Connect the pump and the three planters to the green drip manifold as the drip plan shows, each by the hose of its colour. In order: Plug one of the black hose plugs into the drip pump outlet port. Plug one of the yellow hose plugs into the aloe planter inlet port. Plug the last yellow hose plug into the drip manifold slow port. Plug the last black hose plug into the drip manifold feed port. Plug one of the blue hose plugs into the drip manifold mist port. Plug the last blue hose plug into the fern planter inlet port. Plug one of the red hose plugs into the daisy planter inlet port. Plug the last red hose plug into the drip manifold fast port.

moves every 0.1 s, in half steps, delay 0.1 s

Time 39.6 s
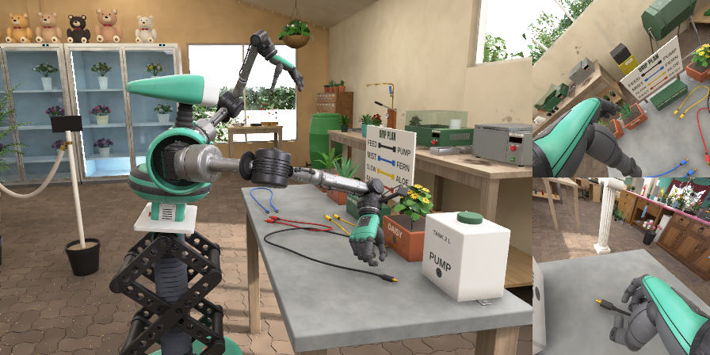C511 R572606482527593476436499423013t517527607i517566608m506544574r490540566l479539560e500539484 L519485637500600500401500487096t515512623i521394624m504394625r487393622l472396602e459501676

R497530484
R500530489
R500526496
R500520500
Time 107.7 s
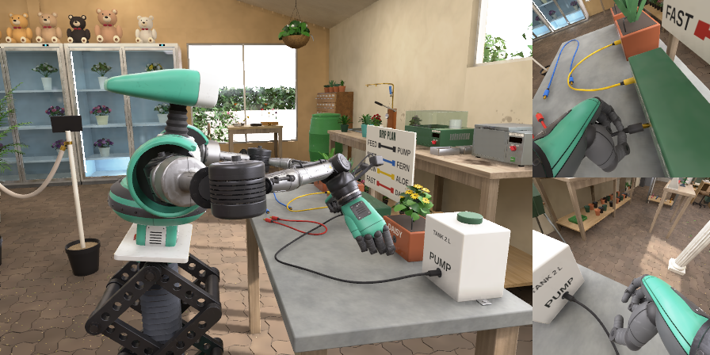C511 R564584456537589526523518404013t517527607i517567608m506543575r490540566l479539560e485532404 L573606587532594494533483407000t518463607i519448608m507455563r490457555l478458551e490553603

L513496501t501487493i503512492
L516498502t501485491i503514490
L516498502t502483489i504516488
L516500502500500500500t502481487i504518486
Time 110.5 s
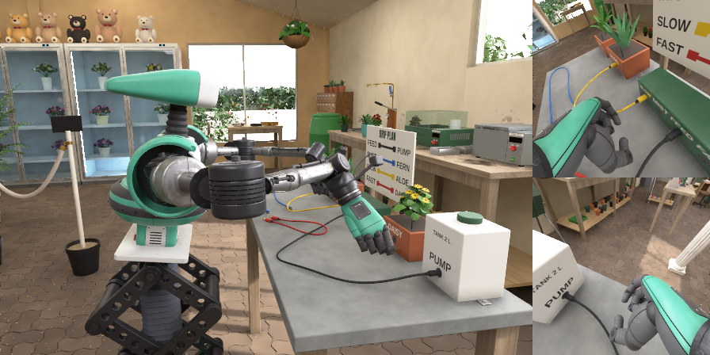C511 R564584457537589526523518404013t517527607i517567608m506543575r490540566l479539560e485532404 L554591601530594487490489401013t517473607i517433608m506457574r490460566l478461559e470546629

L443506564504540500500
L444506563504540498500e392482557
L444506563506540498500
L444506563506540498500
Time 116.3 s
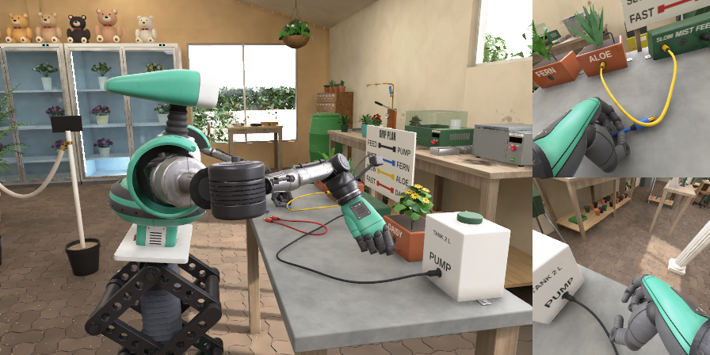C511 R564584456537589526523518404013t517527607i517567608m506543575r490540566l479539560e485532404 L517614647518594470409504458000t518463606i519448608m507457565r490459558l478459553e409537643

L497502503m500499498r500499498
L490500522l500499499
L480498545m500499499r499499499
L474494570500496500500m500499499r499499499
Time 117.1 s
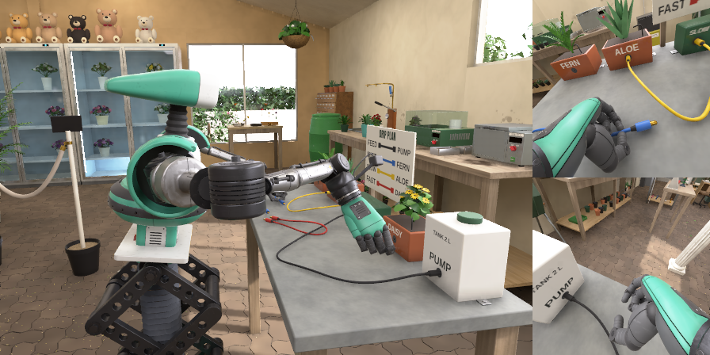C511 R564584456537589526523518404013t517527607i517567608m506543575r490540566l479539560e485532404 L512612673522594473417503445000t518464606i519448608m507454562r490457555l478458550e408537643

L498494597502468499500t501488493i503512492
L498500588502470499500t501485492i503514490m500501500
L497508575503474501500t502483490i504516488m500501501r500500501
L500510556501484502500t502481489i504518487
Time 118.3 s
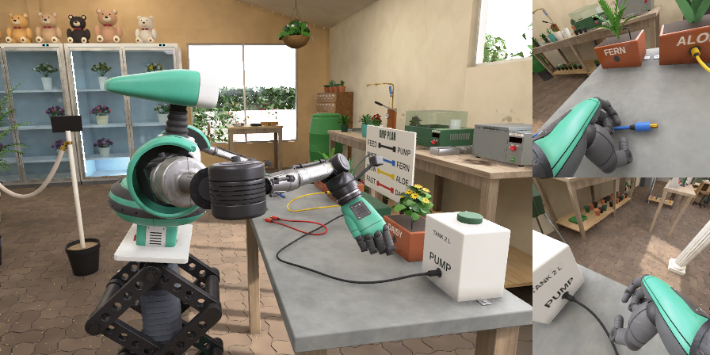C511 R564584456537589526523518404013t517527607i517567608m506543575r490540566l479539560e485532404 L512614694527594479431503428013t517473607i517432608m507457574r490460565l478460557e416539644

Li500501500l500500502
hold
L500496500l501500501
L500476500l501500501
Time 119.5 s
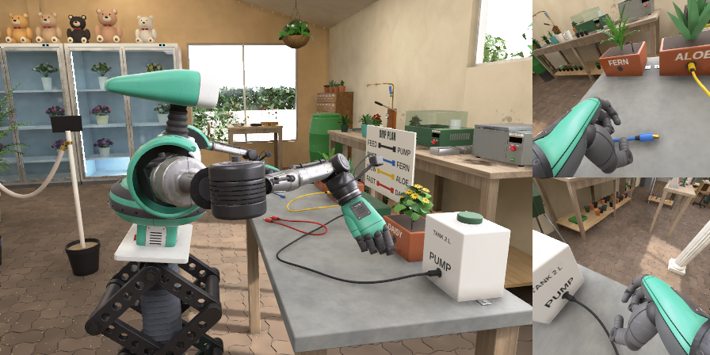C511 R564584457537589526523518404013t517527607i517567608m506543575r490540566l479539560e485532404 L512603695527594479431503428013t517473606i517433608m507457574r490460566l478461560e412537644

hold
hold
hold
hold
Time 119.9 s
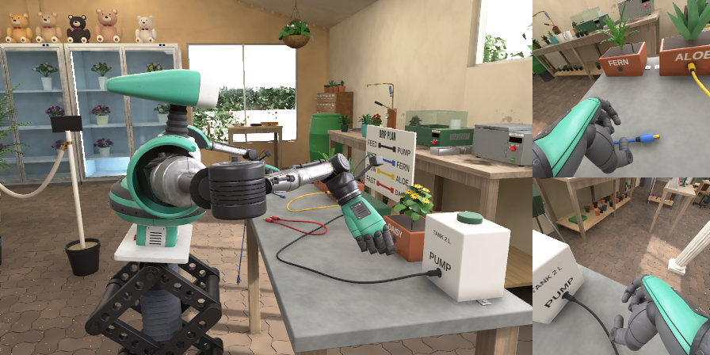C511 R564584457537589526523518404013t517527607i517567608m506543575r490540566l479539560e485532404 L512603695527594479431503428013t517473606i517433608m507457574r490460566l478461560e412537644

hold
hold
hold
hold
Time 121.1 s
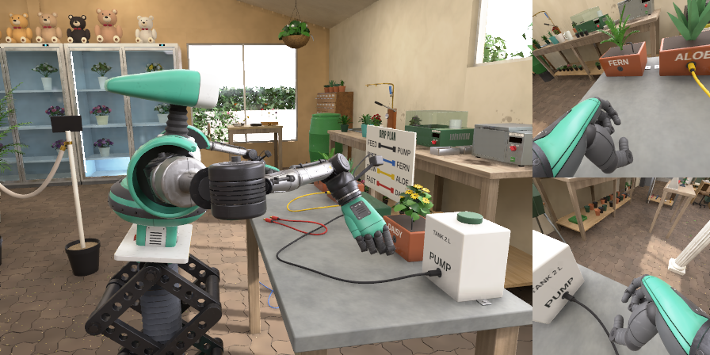C511 R564584457537589526523518404013t517527607i517567608m506543575r490540566l479539560e485532404 L512603695527594479431503428013t517473606i517433608m507457574r490460566l478461560e412537644

L486450517503492527500
L479436522504490535500
L479438522504488535500
L479438522502488536500
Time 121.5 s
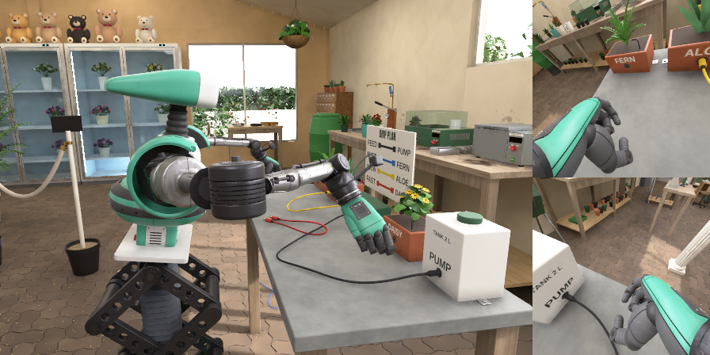C511 R564584456537589526523518404013t517527607i517567608m506543575r490540566l479539560e485532404 L507592699508598482436491423013t517473606i517433608m507457574r490460566l478461560e415537644

L480440524502488536500
L480438524505490537500
L479440522505490537500
L481440521505488537500
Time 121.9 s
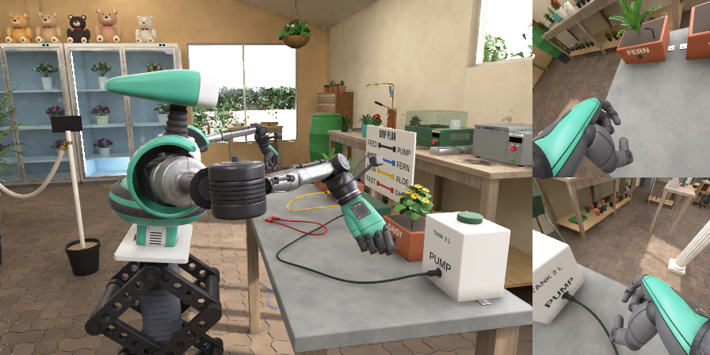C511 R564584457537589526523518404013t517527607i517567608m506543575r490540566l479539560e485532404 L502579704485598485446479418013t517473606i517433608m507457574r490460566l478461560e426539645

L480444519503490533500
L488464512501494523500
L495486504
hold
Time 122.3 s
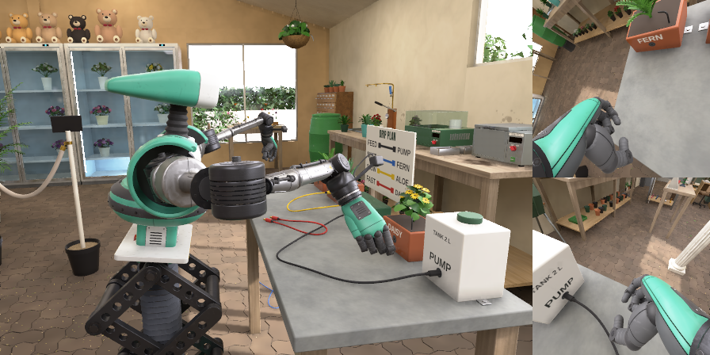C511 R564584456537589526523518404013t517527607i517567608m506543575r490540566l479539560e485532404 L499572706470594485454472416013t517473606i517433608m507457574r490460566l478461560e436538644

hold
hold
B500503500
B500510500
L499500503 B500518500
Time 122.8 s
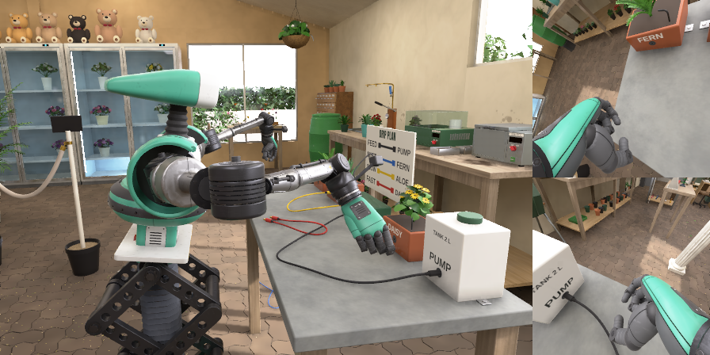C511 R564584457537589526523518404013t517527607i517567608m506543575r490540566l479539560e485532406 L499571707470594485454472415013t517473606i517433608m507457574r490460566l478461560e436538646

B500525500
B501532500
B501539500
B500545500
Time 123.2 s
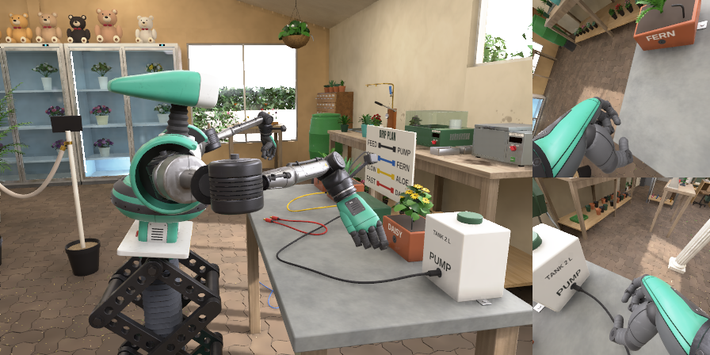C511 R562584470537589526523518404013t517527607i517567608m506543575r490540566l479539560e483532418 L497571721470594485454472415013t517473606i517433608m507457574r490460566l478461560e434538659

B500550499
B501554499
B501557500
B500560500
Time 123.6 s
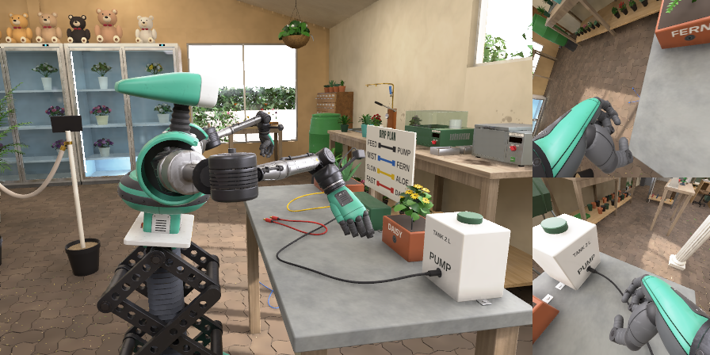C511 R559584489537589526523518404013t517527607i517567608m506543575r490540566l479539560e480532440 L495571739470594485454472416013t517473606i517433608m507457574r490460566l478461560e431538680

B501562500
B501562500
B501561500
B500560499
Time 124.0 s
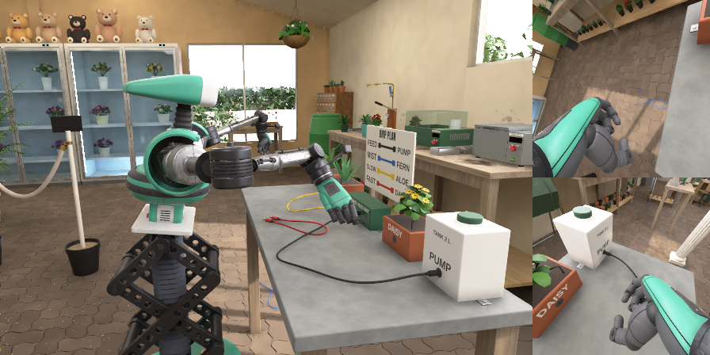C511 R556584515537589526523518404013t517527607i517567608m506543575r490540566l479539560e477532465 L492572765470594485454472416013t517473606i517433608m507457574r490460566l478461560e428538705

B500558499
B500555500
B501550500
B501545500
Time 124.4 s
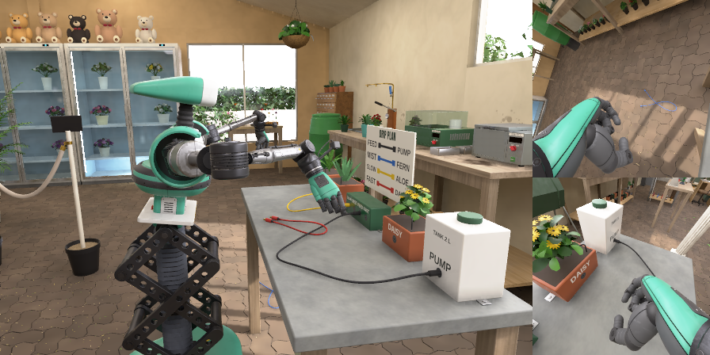C511 R552583540537589525523518404013t517527607i517567608m506543575r490540566l479539560e474532488 L488572791470594485454472416013t517473606i517433608m507457574r490460566l478461560e425538728

B501539500
B500533500
B500526500
B500519500
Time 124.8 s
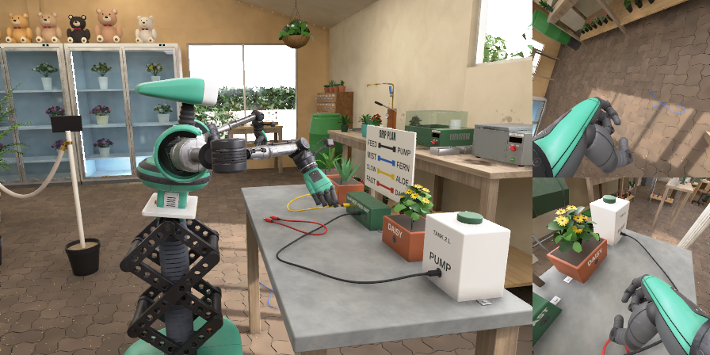C511 R551584553537589525523518404013t517527607i517567608m506543575r490540566l479539560e472532502 L487572804470594485454472416013t517473606i517433608m507457574r490460566l478461560e423538742

B500511500
hold
hold
hold
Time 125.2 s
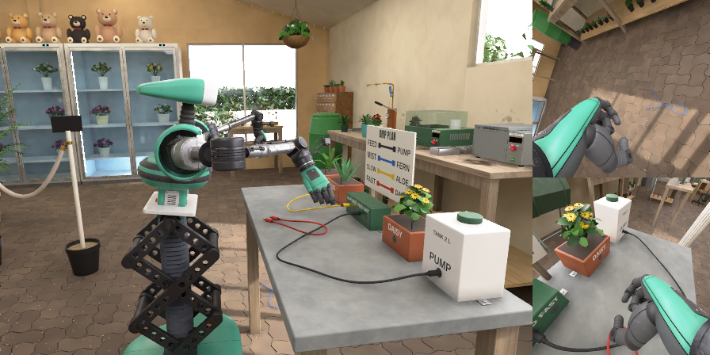C511 R550584557537589525523518404013t517527607i517567608m506543575r490540566l479539560e471532504 L486572807470594485454472416013t517473606i517433608m507457574r490460566l478461560e423538745

hold
hold
hold
hold
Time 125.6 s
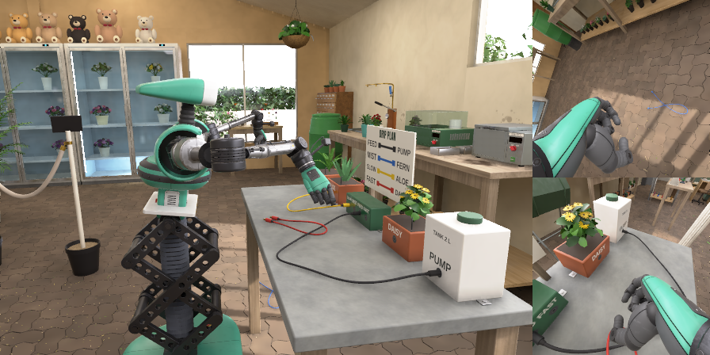C511 R550584557537589526523518404013t517527607i517567608m506543575r490540566l479539560e471532504 L486572807470594485454472416013t517473606i517433608m507457574r490460566l478461560e423538745

hold
hold
B499502498
B497504496
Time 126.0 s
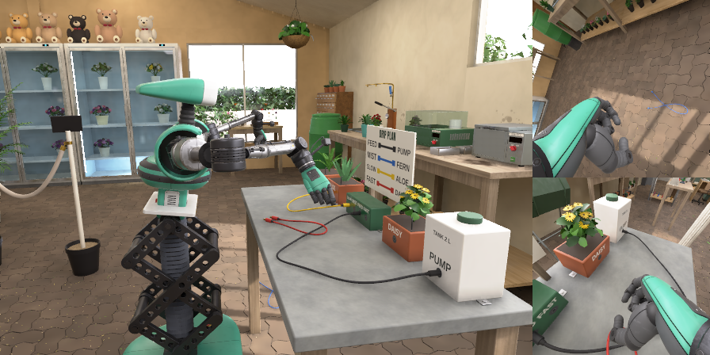C511 R550584557537589526523518404013t517527607i517567608m506543575r490540566l479539560e471532505 L486572807470594485454472416013t517473606i517433608m507457574r490460566l478461560e423538745

B495506494
B494508492
B492511490
B490513488
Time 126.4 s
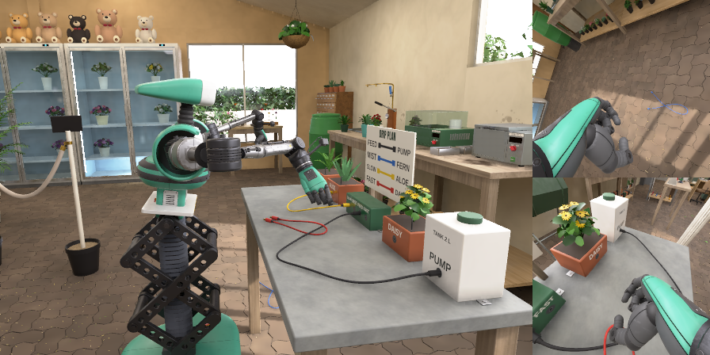C511 R547584556538589525521518404013t517527607i517567608m506543575r490540566l479539560e466532506 L487571808469594486452472417013t517473606i517433608m507457574r490460566l478461560e423538748

B488515485
B487517483
B485519481
B484521479
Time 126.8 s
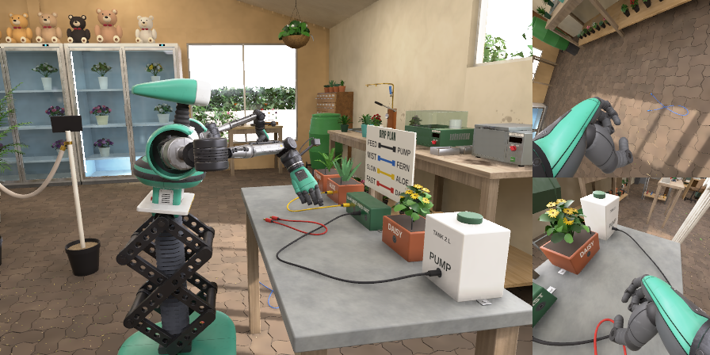C511 R538584556539589523517518403013t517527607i517567608m506543575r490540566l479539560e454532510 L490572810469594487449472419013t517473606i517433608m507457574r490460566l478461560e423538753

B482524476
B481526475
B479528473
B478529471
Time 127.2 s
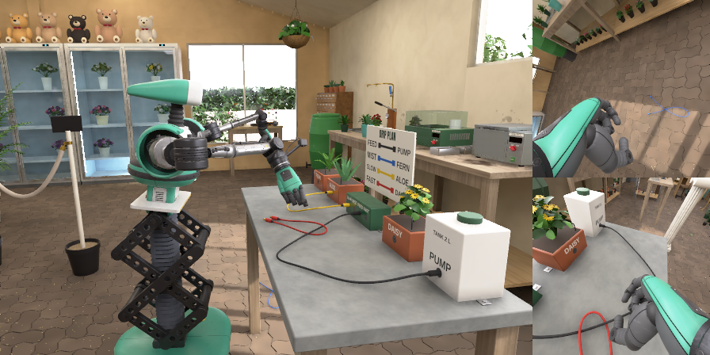C511 R523584556540589520509518402013t517527607i517567608m506543575r490540566l479539560e437532516 L495572813468594490443472423013t517473606i517433608m507457574r490460566l478461560e423538761

B477531469
B476533468
B475535467
B473536465
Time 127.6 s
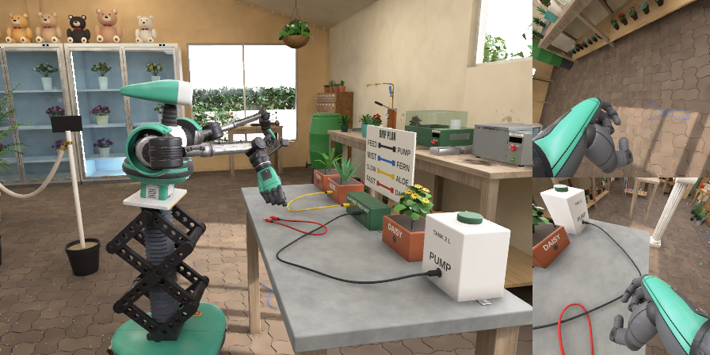C511 R508584557542589517501518402013t517527607i517567608m506543575r490540566l479539560e416532526 L500571816467594493437472428013t517473606i517433608m507457574r490460566l478461560e425538771

B472538463
B471539462
B471540461
B470542460
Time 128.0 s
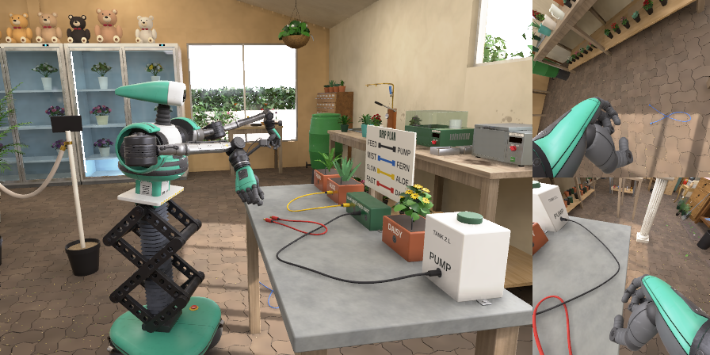C511 R487584562544589512491518402013t517527607i517567608m506543575r490540566l479539560e393532540 L508571819467594496429472435013t517473606i517433608m507457574r490460566l478461560e428538782

B469543458
B468544457
B468544457
B467546456
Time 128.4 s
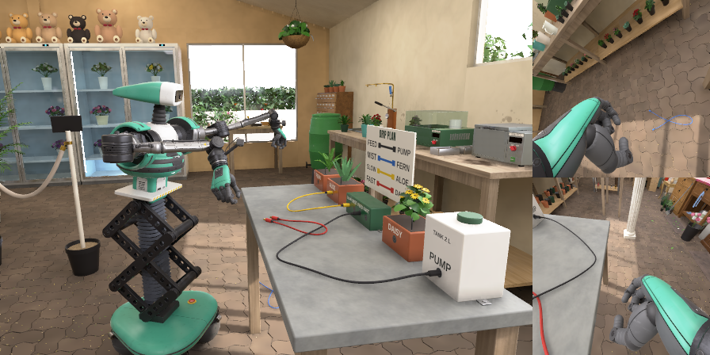C511 R462584570545589506477518404013t517527607i517567608m506543575r490540566l479539560e368532559 L518571822466594501421472445013t517473606i517433608m507457574r490460566l478461560e433538795

B467546455
B466547455
B466547455
B466547454
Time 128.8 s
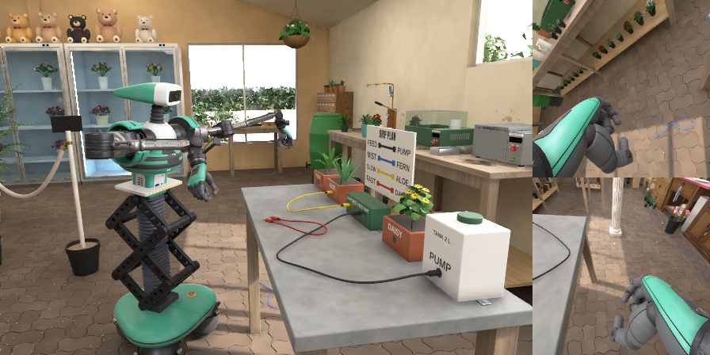C511 R440584581545589500465518408013t517527607i517567608m506543575r490540566l479539560e345532582 L528572824467594505415472456013t517473606i517433608m507457574r490460566l478461560e440538808

B466547454
B466547454
B466548454
B466548454
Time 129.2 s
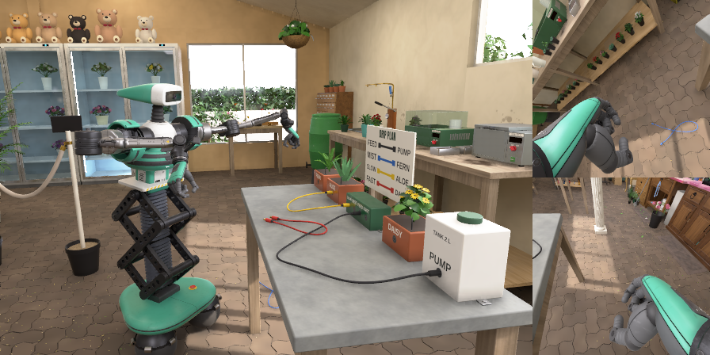C511 R418584594545589494453518414013t517527607i517567608m506543575r490540566l479539560e325532608 L538571823468594509409472468013t517473606i517433608m507457574r490460566l478461560e449538819

B466547455
B466546455
B467546456
B467546456
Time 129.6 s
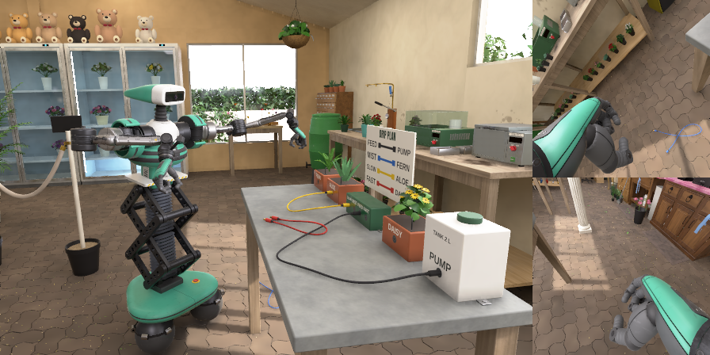C511 R401584609544589489443518420013t517527607i517567608m506543575r490540566l479539560e308532637 L546572823469594513406472478013t517473606i517433608m507457574r490460566l478461560e459538830

B468545457
B468544457
B469543459
B470541460
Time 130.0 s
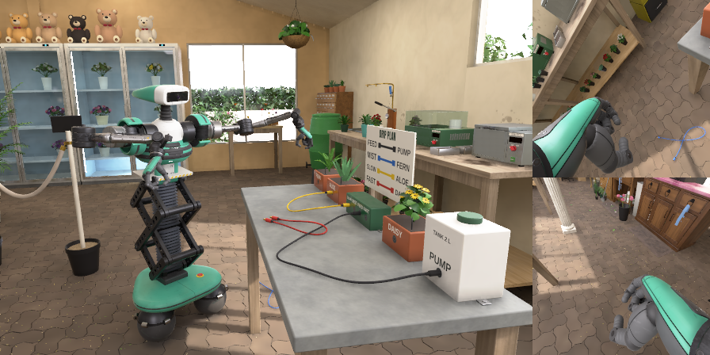C511 R385584626542589484434518427013t517527607i517567608m506543575r490540566l479539560e296532665 L556572821471594517404472490013t517473606i517433608m507457574r490460566l478461560e470538839

B471540461
B471539461
B472538463
B473536465
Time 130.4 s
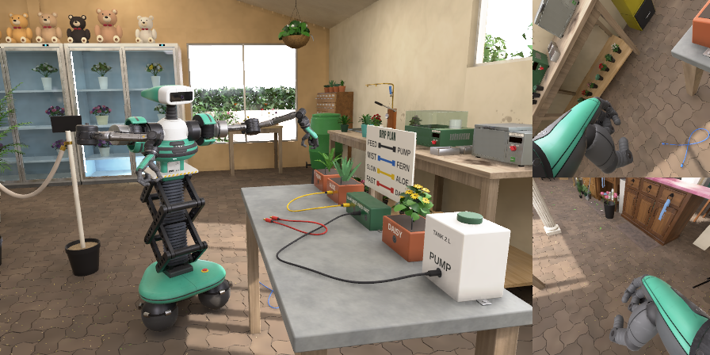C511 R371584646540589479425518436013t517527607i517567608m506543575r490540566l479539560e288532692 L564572817473594520404472502013t517473606i517433608m507457574r490460566l478461560e480538845

B475535466
B476533467
B477531469
B478529472
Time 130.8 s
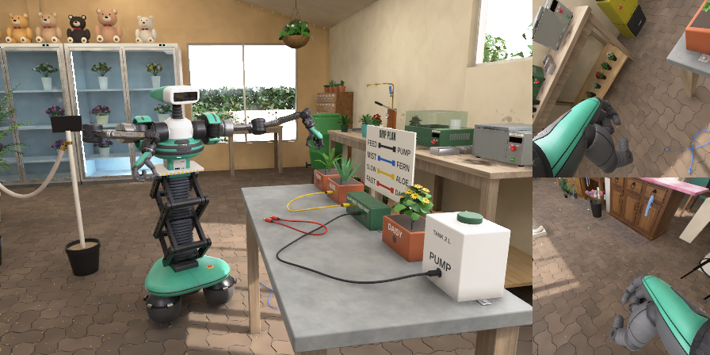C511 R362584662537589475419518443013t517527607i517567608m506543575r490540566l479539560e284532715 L571572814475594523405472512013t517473606i517433608m507457574r490460566l478461560e490538849

B479528473
B480526475
B482524477
B484522479
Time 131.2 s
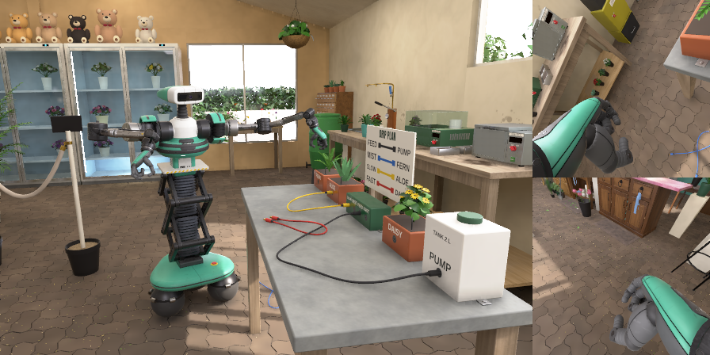C511 R357583673536589472416518449013t517527607i517567608m506543575r490540566l479539560e283532734 L575572812477594524406472518013t517473606i517433608m507457574r490460566l478461560e497538853

B486520480
B487517483
B488515485
B490513487
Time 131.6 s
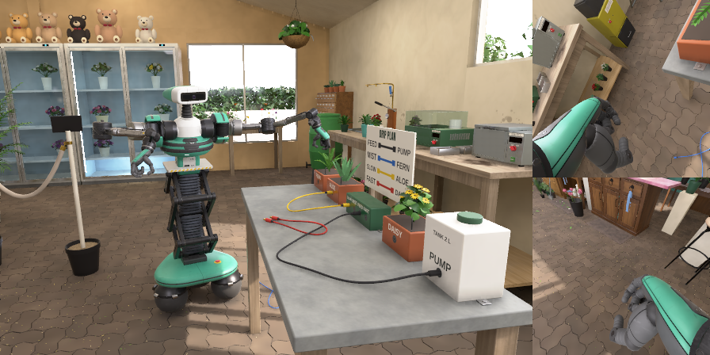C511 R353584683534589471413518453013t517527607i517567608m506543575r490540566l479539560e282532747 L579572809478594526407472523013t517473606i517433608m507457574r490460566l478461560e503538854

B492511489
B494508492
B495506494
B497504496
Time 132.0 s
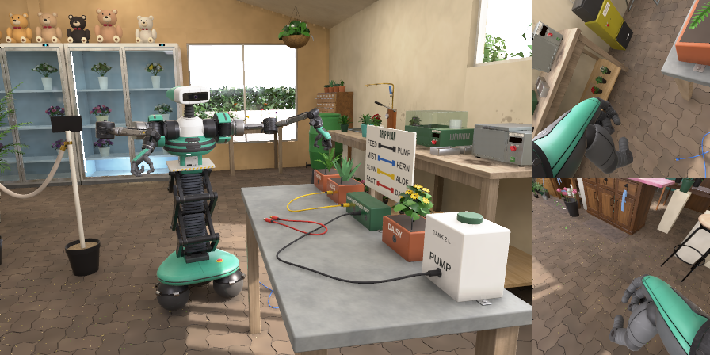C511 R351584688533589470412518456013t517527607i517567608m506543575r490540566l479539560e282532753 L581572807479594526407472526013t517473606i517433608m507457574r490460566l478461560e506538855

hold
hold
hold
hold
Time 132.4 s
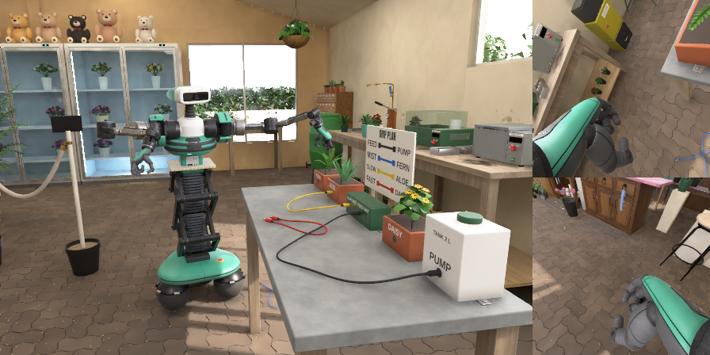C511 R351584689533589469412518457013t517527607i517567608m506543575r490540566l479539560e282532754 L581572807479594526408472526013t517473606i517433608m507457574r490460566l478461560e506538855

R500506500e501518497 L500506500
R500516500e498538496 L500516500e501522497
R498532501e498556494 L500530500e503538497
R499540498e497564493 L501540497e503544497
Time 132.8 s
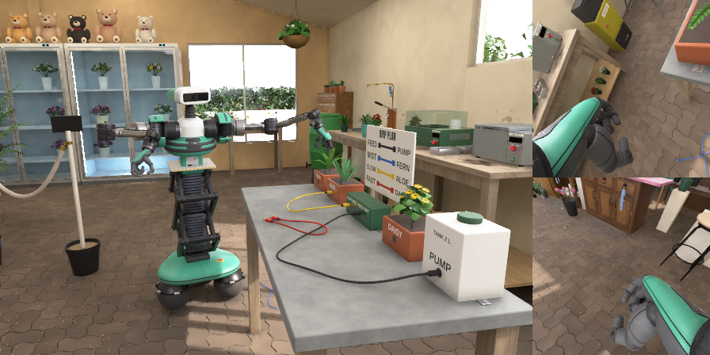C511 R351586689533589470412518456013t517527607i517567608m506543575r490540566l479539560e282538754 L581574807479594526408472526013t517473606i517433608m507457574r490460566l478461560e506542855

R499550498e499570492 L501548497503500501500e504548498
R499552498501500502500e499574492 L499552498e504554500
R500550500e499570492 L500550500e503554503
R499544498e499564492 L501544502e503548503
